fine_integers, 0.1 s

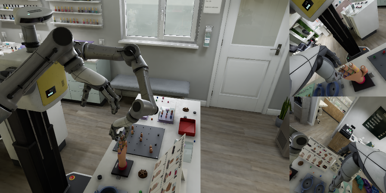R 515 -260 572, 0 0 -100, 100 0 0, 104, tips 9 -10 133, 25 112 135, 7 113 135, -11 113 131. L 496 -42 232, -1 -6 -100, 99 15 -2, 24, tips 15 -31 134, 26 -71 136, 7 -71 135, -11 -43 70. Base. Camera 811 -812 951, -20 85 -49, 97 24 1
51471,-25990,57244,-22190,-22196,13,10370,876,-996,13308,2489,11224,13492,651,11268,13535,-1137,11308,13135,49615,-4166,23200,20331,23573,-779,2393,1528,-3071,13422,2556,-7066,13553,665,-7102,13547,-1094,-4305,6994,0,0,0

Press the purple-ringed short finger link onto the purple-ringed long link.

51433,-25986,57257,-22201,-22205,4,10370,877,-993,13308,2491,11222,13493,655,11266,13535,-1140,11305,13136,49937,-3898,26317,19853,24067,-856,2175,1529,-3170,13418,2610,-6932,13530,651,-6964,13511,-1117,-4321,7055,1,-7,-4
